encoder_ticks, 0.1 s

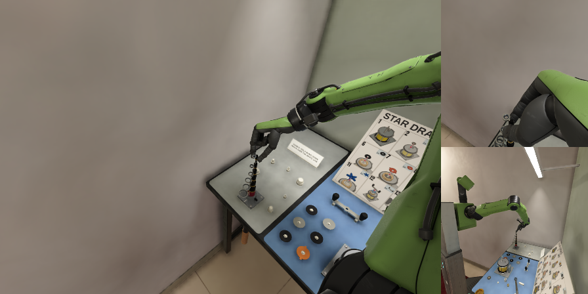R joints -39 116 95 37 119, 462 -356 221, -19 46 -87, 91 42 2, 0, tips 17 36 125, 16 57 126, 7 46 63, -10 44 55. Torso joints 723. Base. Head -27 44. Camera 123 -67 683, 64 -32 -70, -46 -89 -2
1609,3369,3132,2470,3397,0,17,36,125,16,57,126,7,46,63,-10,44,55,723,0,0,2048,1736,2548

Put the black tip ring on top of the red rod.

1609,3369,3132,2469,3397,6,17,31,125,15,62,126,7,45,63,-10,43,56,723,0,0,2048,1736,2547
